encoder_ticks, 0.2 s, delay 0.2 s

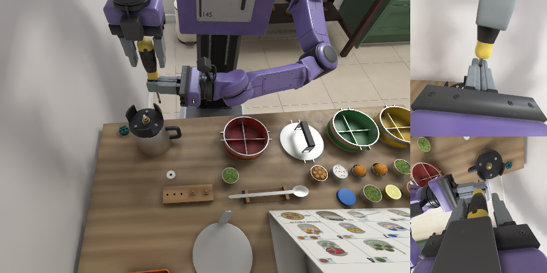R joints 164 2 11 83 25 -97 42, 509 -189 340, 1 0 -100, -3 -100 0, 52. L joints 67 15 112 85 124 36 -74, 507 -195 257, -2 -100 0, -100 2 0, 5. Torso joints 702. Base. Camera 895 -59 674, -50 0 -87, -2 100 1
3913,2067,2173,2992,2332,939,2526,52,2807,2215,3328,3012,3461,2458,1209,5,702,0,0,2048

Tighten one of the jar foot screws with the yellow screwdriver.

3915,2078,2184,2997,2320,938,2536,52,2807,2216,3328,3013,3461,2458,1209,0,703,0,0,2048
